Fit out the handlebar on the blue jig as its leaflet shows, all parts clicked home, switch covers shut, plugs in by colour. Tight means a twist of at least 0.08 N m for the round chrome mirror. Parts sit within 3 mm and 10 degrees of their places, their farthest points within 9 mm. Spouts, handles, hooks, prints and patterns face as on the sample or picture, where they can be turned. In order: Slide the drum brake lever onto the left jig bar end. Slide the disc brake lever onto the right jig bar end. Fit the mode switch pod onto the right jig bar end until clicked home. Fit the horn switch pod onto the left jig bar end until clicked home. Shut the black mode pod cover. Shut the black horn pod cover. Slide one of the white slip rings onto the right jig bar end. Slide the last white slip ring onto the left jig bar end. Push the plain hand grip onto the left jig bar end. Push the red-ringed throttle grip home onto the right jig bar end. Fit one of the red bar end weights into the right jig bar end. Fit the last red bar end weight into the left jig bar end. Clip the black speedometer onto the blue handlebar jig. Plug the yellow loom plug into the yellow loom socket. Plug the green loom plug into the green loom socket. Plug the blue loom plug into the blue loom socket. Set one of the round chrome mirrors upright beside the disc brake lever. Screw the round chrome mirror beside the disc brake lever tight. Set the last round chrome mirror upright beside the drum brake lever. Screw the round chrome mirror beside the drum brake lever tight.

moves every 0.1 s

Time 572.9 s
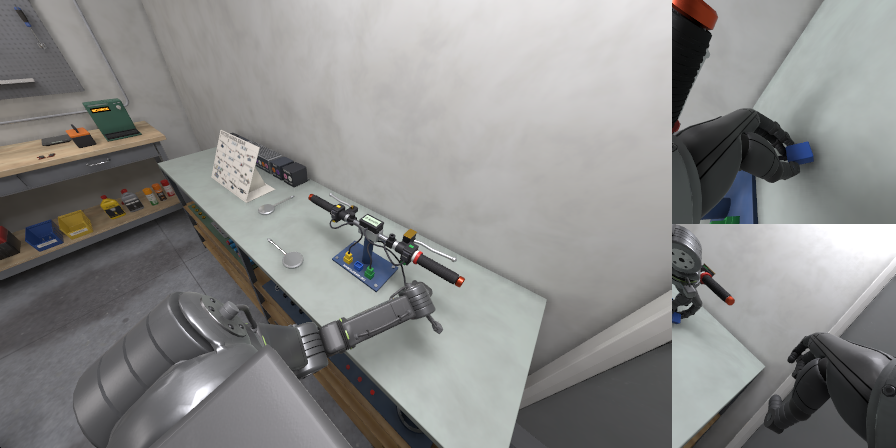C539 R596637253531577556538436567032t512509591i513569591m505536562r492534555l482532550e596584150 L566669349493598520429509430018t512477605i520446606m505447606r492466555l482467549e482629298 E543540

Lm500503500
Lt501485496i499510497m500505497r500500499
Lt503474491i498514496m499509495r500500497l500500498
Lt504467486i497517494m499513493l501500498
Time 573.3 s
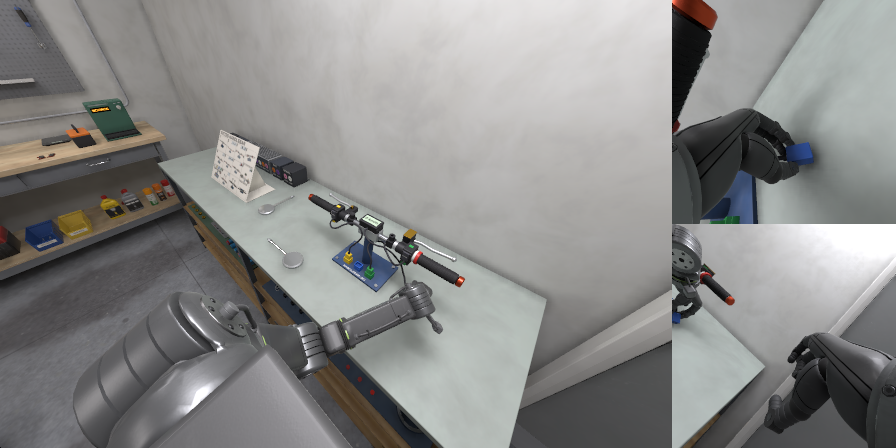C539 R596637253531577556538436567032t512509591i513569591m505536562r492534555l482532550e596584150 L566670349492598520429509430013t511475604i521447606m505451605r492466554l482467548e482629298 E543540

Lm499514492
Lt505471487i496518493m500511494r500500498l501499498
Lt505474489i496517493m500509495r500500498l500500498
Lt504478492i497515495m500507497r500500498l500500498
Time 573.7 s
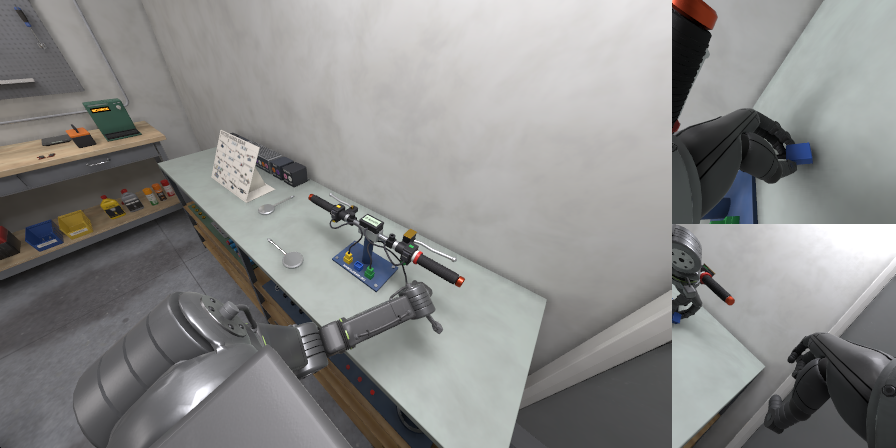C539 R596637253531577556538436567032t512509591i513569591m505536562r492534555l482532550e596584150 L566670349492598520429509430012t510474604i521447606m505451604r492466551l482466546e482629298 E543540

Lr500500498l500500498
Lm499508497r500500498
Li496515495r500500498l500500498
L497498499
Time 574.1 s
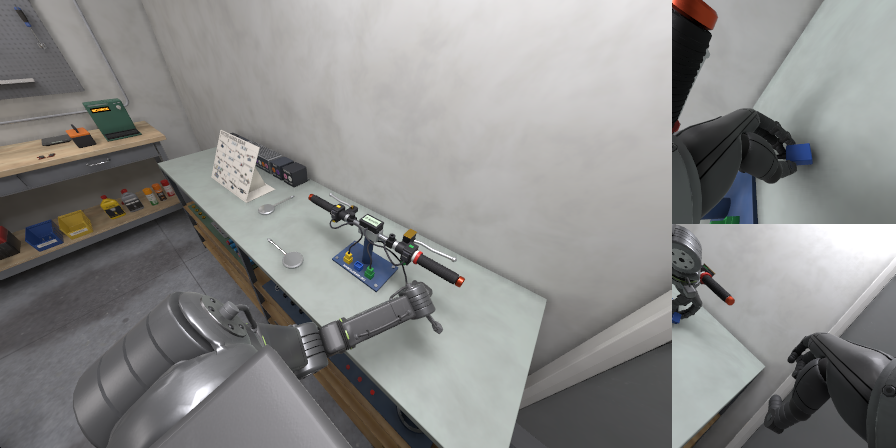C539 R596637253531577556538436567032t512509591i513569591m505536562r492534555l482532550e596584150 L566669349493598520429509430012t510474604i522448606m505451605r492466549l482466544e482629298 E543540

L491494498e490500505
L485489498t505477492r499499499l500499499e484501506
L481486497e481502505
L480485497
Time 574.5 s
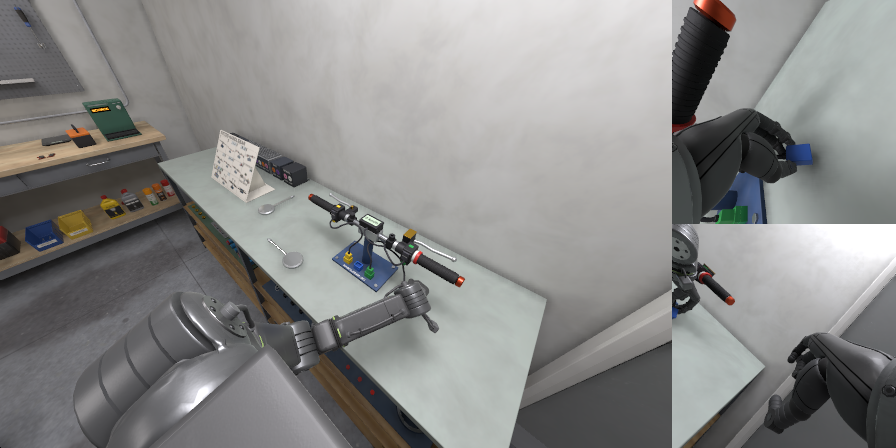C539 R596637253531577556538436567032t512509591i513569591m505536562r492534555l482532550e596584149 L562666348493598520429509430012t510474604i522448606m505451605r491465548l482466543e477629299 E543540

L481486497t505475491i496516495m500509496r500499499l500499500
L483488497t505474490i496516494m500510495
L488492498r500499499
Lt505476492m499509496
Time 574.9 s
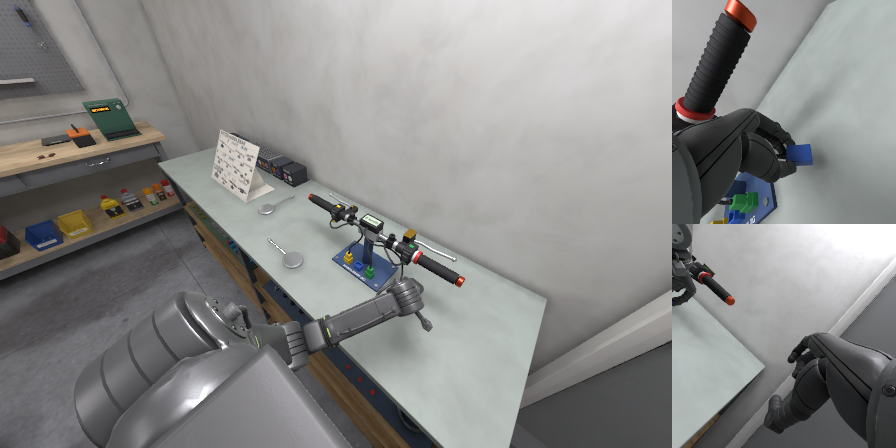C539 R596637253531577556538436567032t512509591i513569591m505536562r492534555l482532550e596584150 L557662347493598520429509430012t509474604i521448606m506451605r491464547l482465543e472630299 E543540

hold
hold
hold
L489499500504504499500
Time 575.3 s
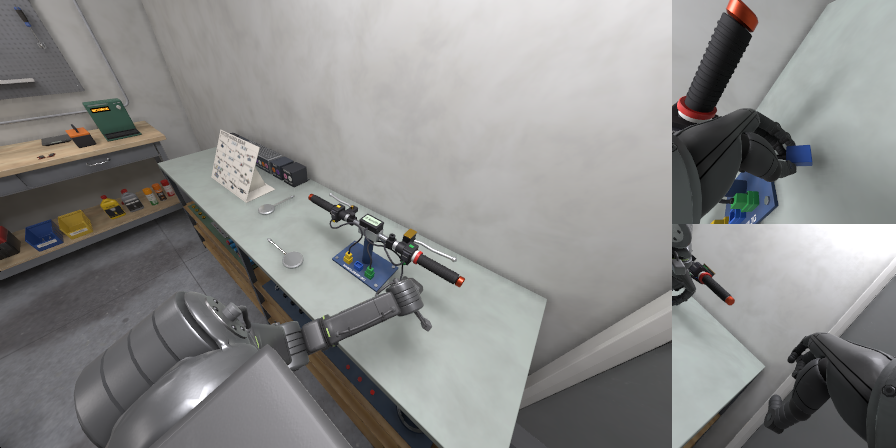C539 R596637253531577556538436567032t512509591i513569591m505536562r492534555l482532550e596584150 L557662347493598520429509430012t508475605i521449606m505451605r491464547l482465543e472630299 E543540

L479498500508508498500
L469497501512513496500
L463496501514516496500
L460497501515517496500t507474490i496516494m500510495
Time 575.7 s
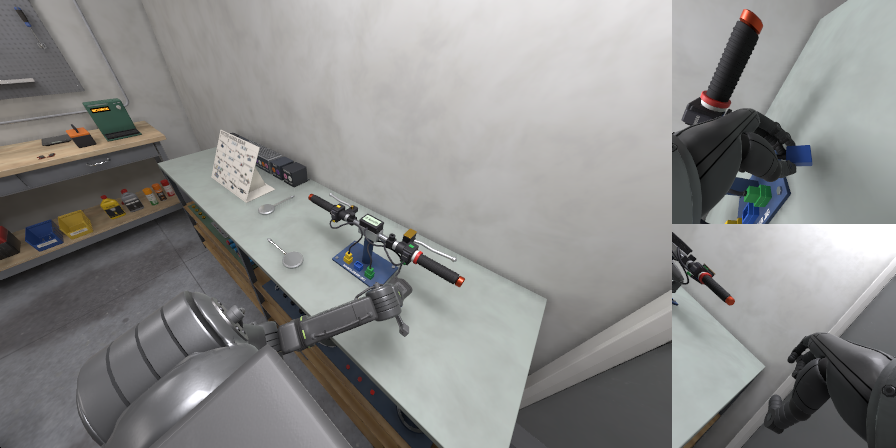C539 R596637253531577556538436567032t512509591i513569591m505536562r492534555l482532550e596584150 L547661348500594534420521443012t508475605i521449606m505451605r491464547l482465543e459630300 E543540

L459497501515518496500t507471488i496518493m500512494
L460497502515518496500t507469486i496519493m499513494
L462497504515518496500t507467485i495520492m499513493
L464497506516518496500
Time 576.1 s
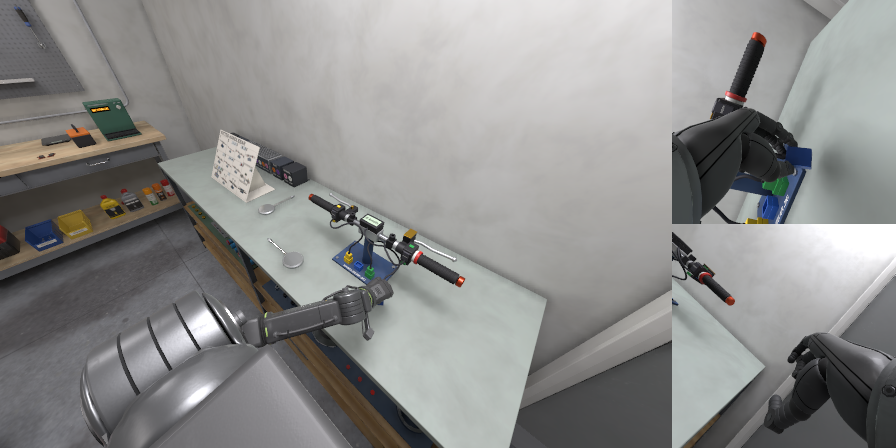C539 R596637253531577556538436567032t512509591i513569591m505536562r492534555l482532550e596584150 L535660350513586548412533465010t505474604i524452606m506451604r491464547l482465543e439624301 E543540

L466498509516518496500m499514493
L468498512516518496500
L470499516515517496500
L472498519515517496500
